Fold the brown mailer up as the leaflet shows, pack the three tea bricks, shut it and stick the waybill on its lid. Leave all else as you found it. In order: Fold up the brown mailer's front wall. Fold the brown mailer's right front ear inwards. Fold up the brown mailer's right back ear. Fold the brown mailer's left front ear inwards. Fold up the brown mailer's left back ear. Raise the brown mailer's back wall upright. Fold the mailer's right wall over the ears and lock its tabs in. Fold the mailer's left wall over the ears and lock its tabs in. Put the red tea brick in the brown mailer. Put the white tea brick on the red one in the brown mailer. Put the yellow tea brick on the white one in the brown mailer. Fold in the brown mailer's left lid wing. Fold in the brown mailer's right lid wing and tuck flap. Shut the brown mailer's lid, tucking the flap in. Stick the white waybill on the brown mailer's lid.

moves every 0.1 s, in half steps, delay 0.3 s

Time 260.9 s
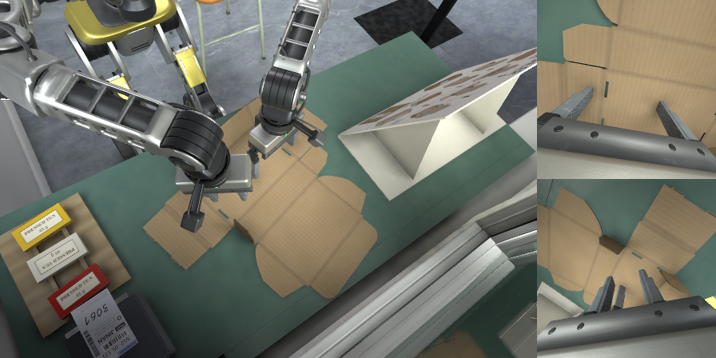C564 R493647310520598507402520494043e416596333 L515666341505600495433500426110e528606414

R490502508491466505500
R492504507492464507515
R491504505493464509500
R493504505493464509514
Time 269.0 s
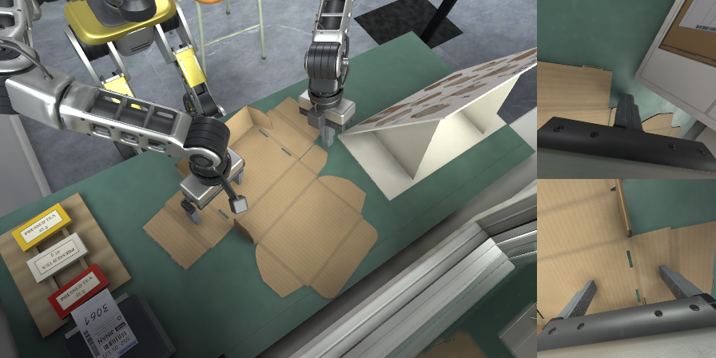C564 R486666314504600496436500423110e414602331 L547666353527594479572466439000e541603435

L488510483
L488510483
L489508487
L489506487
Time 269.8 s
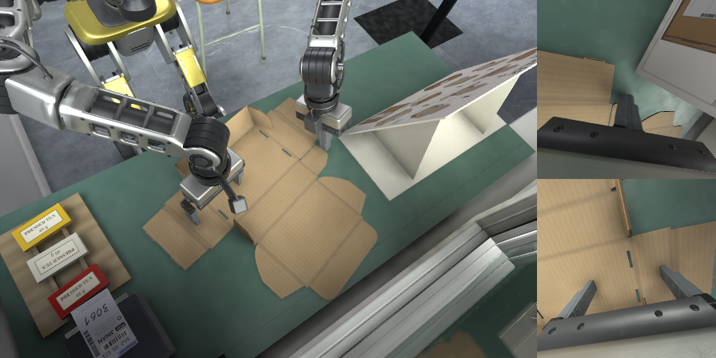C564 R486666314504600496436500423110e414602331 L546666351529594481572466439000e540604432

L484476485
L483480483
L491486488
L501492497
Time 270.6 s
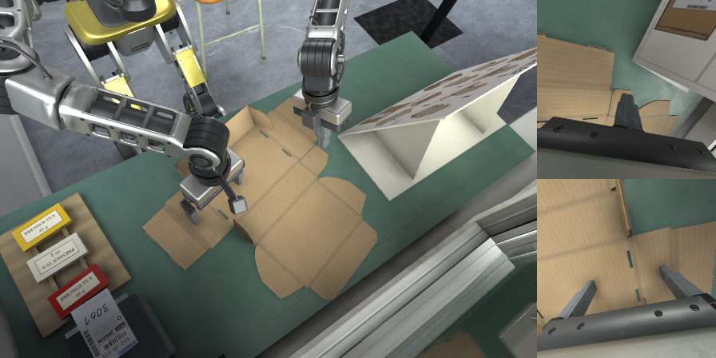C564 R486666314504600496436500424110e414602331 L543660349527594479571466439000e539600431

L499532498499500503500
L499526496497500503500
L501516496
hold
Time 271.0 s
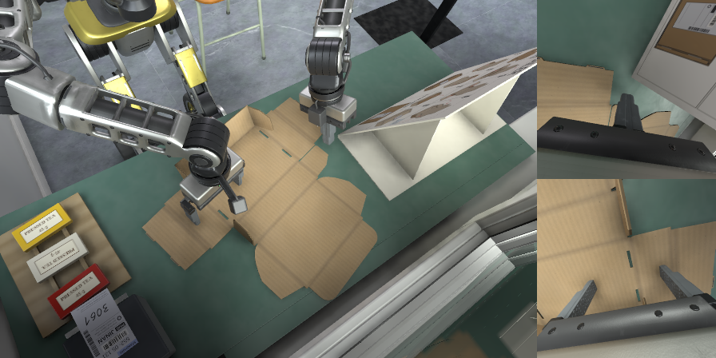C564 R486666314504600496436500424110e414602331 L547664354527594479572466439000e541602435

hold
L497506492498500501500
L493508488
L490510484499500503500
L488510483
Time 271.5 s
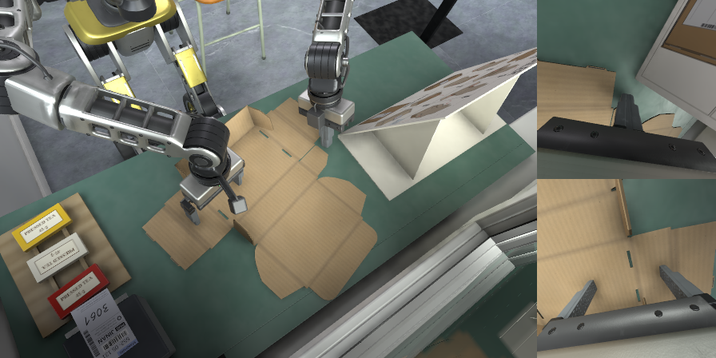C564 R486666314504600496436500424110e414602331 L547666353526594478572466439000e542604436

L488512483499502503500
L488510483
L488508485497502503500
L489504487496502506500
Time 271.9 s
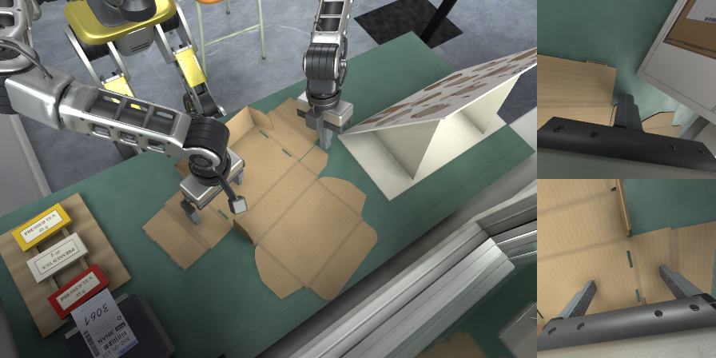C564 R486666314504600496436500423110e414602331 L545666352526594477572466440000e541604434

L489500487493502509500
L489494487489502510500e505496515
L487488488485504512500
L487484488485504512500
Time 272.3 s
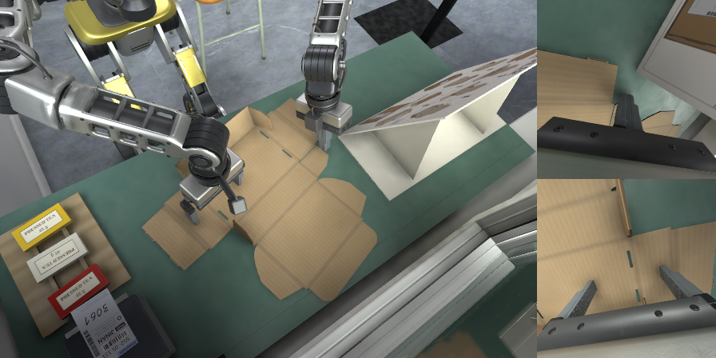C564 R486666314504600496435500424110e414602331 L545666351526594477573465441000e541605434

L486484486490502512500
L486488484491502510500
L486494486
hold
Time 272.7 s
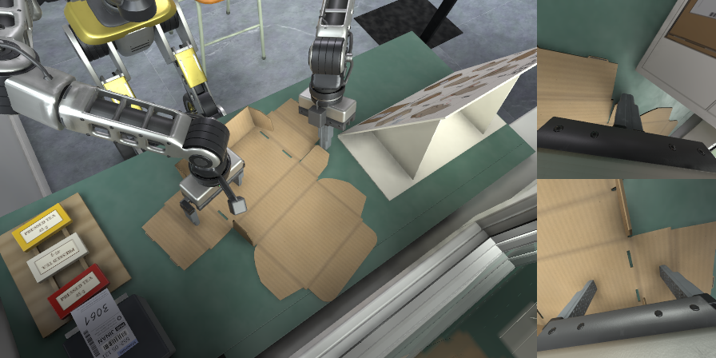C564 R486666314504600496435500424110e414602331 L545664351520593469575465443000e543604438

hold
L490504489
L489502487
L489498483494504507500
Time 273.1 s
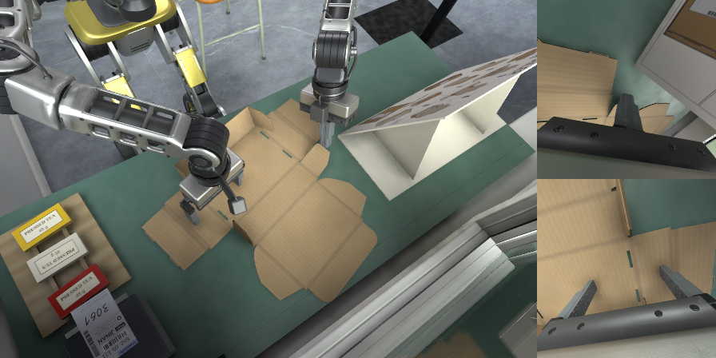C564 R486666314504600496435500424110e414602331 L545662350517593466576466444000e543604439

L488492479489504510500
L483490476490504512500
L478492474491504510500
L473496472
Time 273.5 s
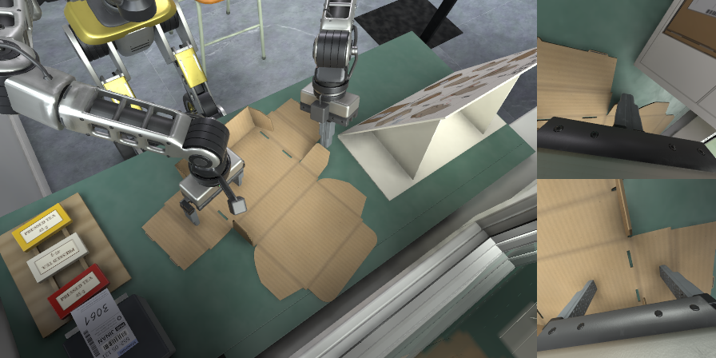C564 R486666314504600496435500424110e414602331 L545661349516592465576466445000e543604440

L469500467499504504500
L461508459507506508500
L458520454513506512500
L456532454515506518500
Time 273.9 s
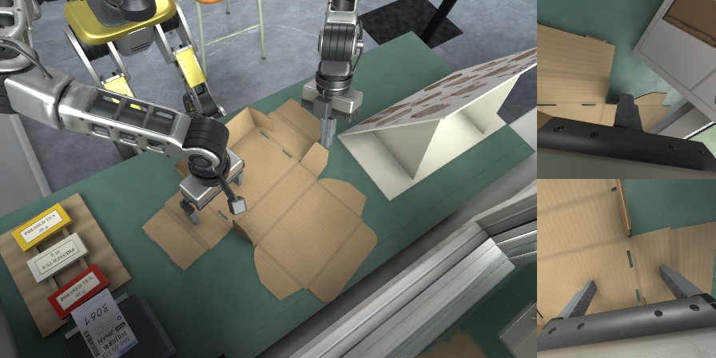C564 R486666314504600496435500424110e414602331 L543656347512590459577466446000e544604440

L459540458512506521500
L465552464506506523500e480528458
L472546463500506523500
R501530502501496502500 L477530472498504518500
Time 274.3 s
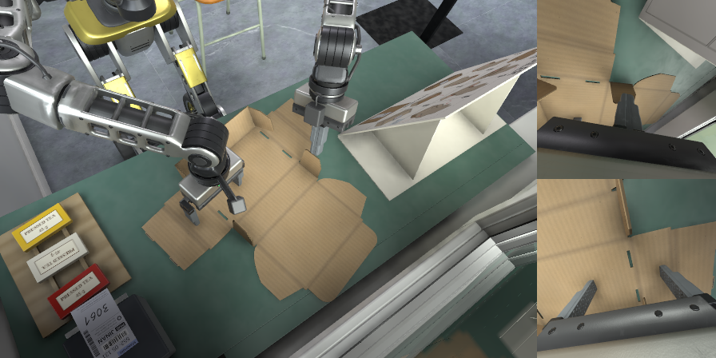C564 R486666314505600496435500424110e414602331 L535652338504592462577473443000e539603430

L484532480500504513500
R501530502 L491528486
L494522489501502504500
L498512494
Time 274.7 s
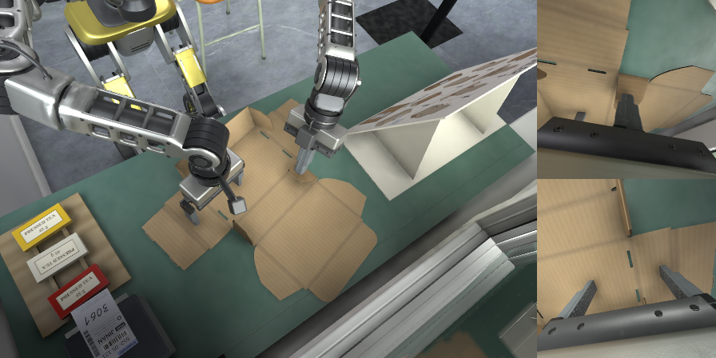C564 R486666314504600496435500424110e414602331 L528661331488592464578487439000e535610423

hold
hold
L504468505511500496519
L507434512520500491540
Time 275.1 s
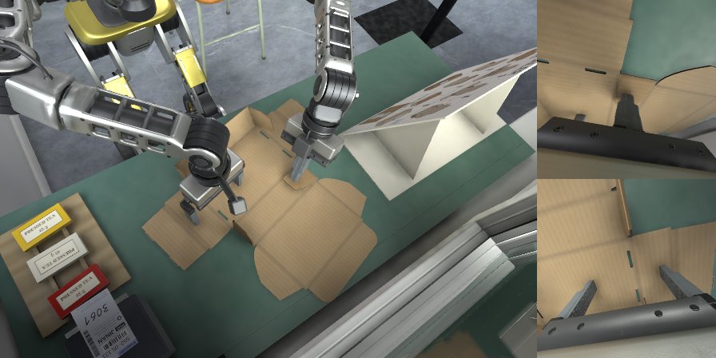C564 R486666314504600496435500424110e414602331 L527664329484592464578490438000e534612420

L511430517523500487540
L519454523524500485540
L525484523524500483536
L529514521524500483519
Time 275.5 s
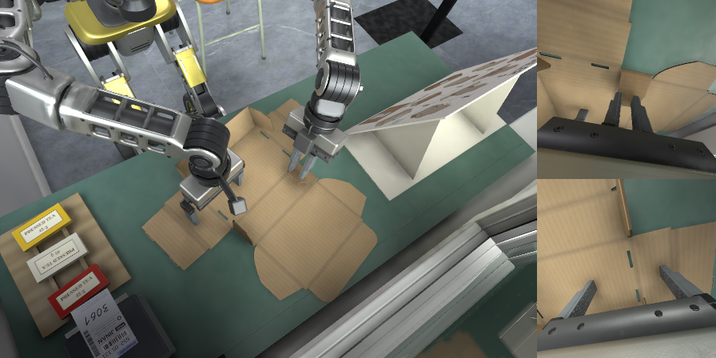C564 R486666314504600496435500424110e414602331 L527657331487595471577492437033e532608418

L525548516519500487500e488508485
L517570511512500491500e499520496
L505560507
L498534505
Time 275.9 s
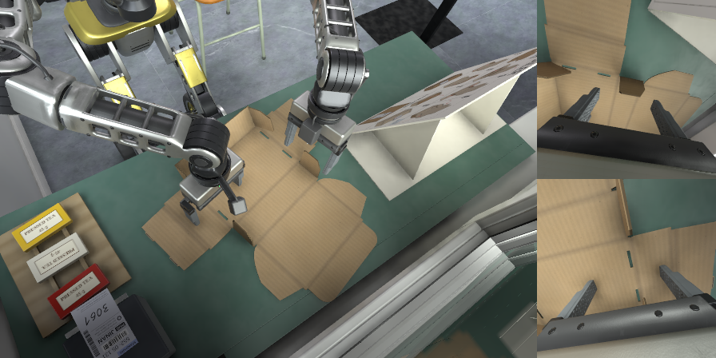C564 R486666314504600496435500424110e414602331 L532652336499599488576493436090e527603414

L492510507
L488496509
L488484509504500505500
L488476509508500510500
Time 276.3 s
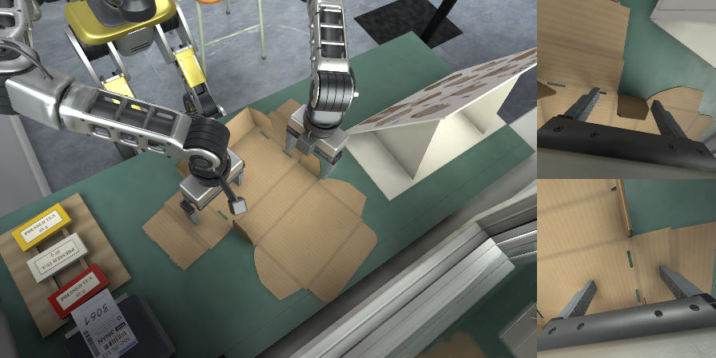C564 R486666314504600496435500424110e414602331 L533663338502600493576494435090e528606414

L483470512511502513500
L476468517514502514506
L470470522514500514500
L465474526514500514512
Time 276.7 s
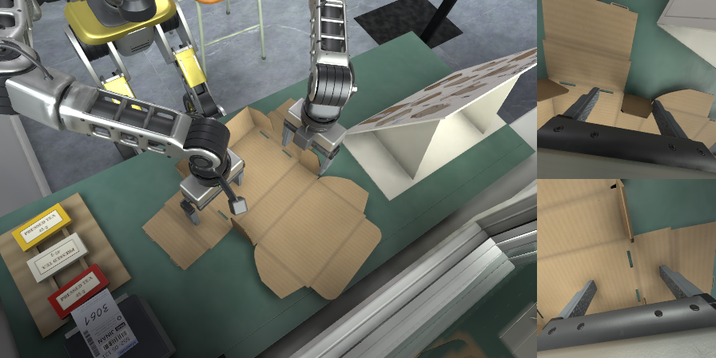C564 R486667314504600496436500423110e414602331 L531659341499600496576498436091e528605415

L465480528511502513500
L465490528510502511500
L465500528e512492517
L468508524504500505504e515492518
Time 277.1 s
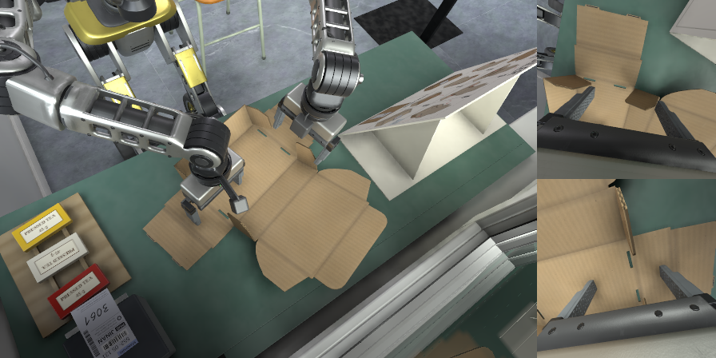C564 R486666314504600497437500422110e414602331 L526652345490599504576510436105e528602414

L473516520501500502500
L477520519499502498500
L484522514497502492500
L492524507495500493491
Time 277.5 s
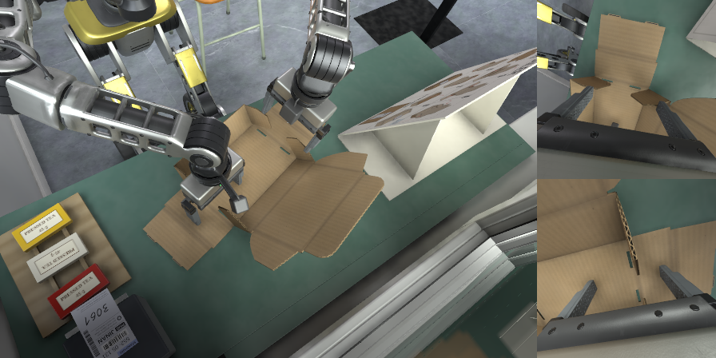C564 R487666314504600496437500422110e415602331 L520649350488599506576513436110e530600418

L496522501497500497500
L500520500503500501477
L503520497505500502500
L503522497503500503485
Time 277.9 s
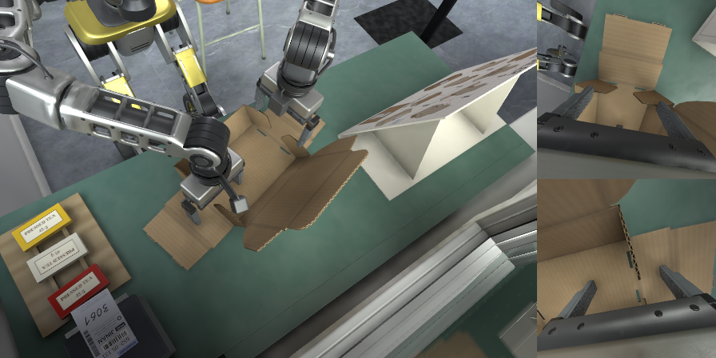C564 R487666314504600496437500422110e414602331 L516650353495600500576504435109e533598423

L504526499
L504526499503500501488
L502532499502500499500
L502532499501500497496
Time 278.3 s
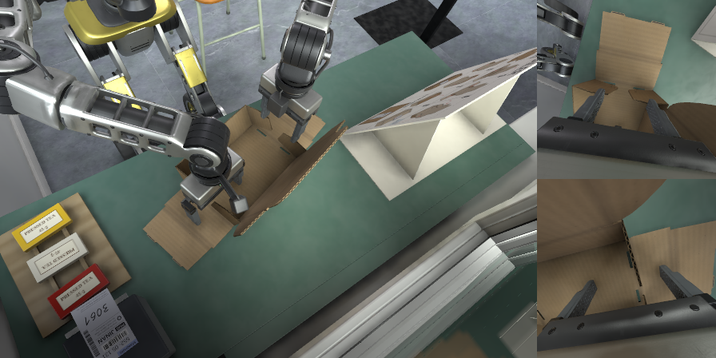C564 R487666314504600496437500422110e414602331 L517651352496600498576502435070e534599423

L501534502
L501534502
hold
hold
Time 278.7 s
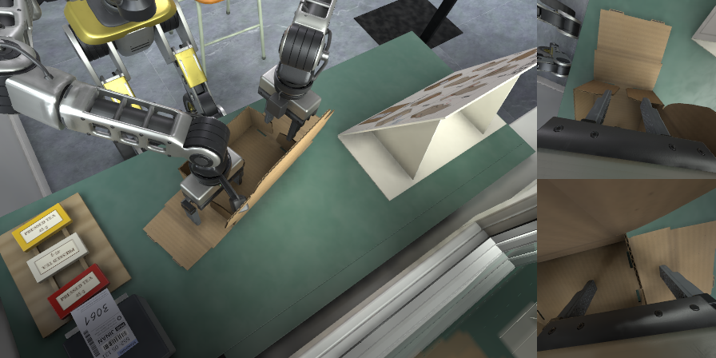C564 R487666314504600496437500422110e414602331 L517652352498600497576499435051e534599424

hold
L503536501501500497497
L503538501498498494491
L503538501495498493500
L504534501495496493500
